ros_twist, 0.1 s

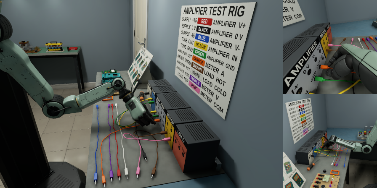R 626 362 47, 51 46 -73, 59 -80 -9, 3, tips 19 40 149, 21 70 151, 8 52 86, -13 48 77. Base. Camera 944 -334 576, -44 78 -44, 87 49 1

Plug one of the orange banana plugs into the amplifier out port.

twist: {linear: {x: -0.014, y: -0.019, z: -0.015}, angular: {x: 0.46, y: -0.43, z: -0.05}}
gripper: {position: 0.000}
thumb: {thumb_x: 0.000, thumb_y: 0.000, thumb_z: 0.000}
index: {index_x: 0.002, index_y: -0.032, index_z: 0.009}
middle: {middle_x: 0.000, middle_y: 0.000, middle_z: 0.000}
ring: {ring_x: 0.000, ring_y: 0.000, ring_z: 0.000}
cmd_vel: {linear: {x: 0.000, y: 0.000}, angular: {z: 0.00}}
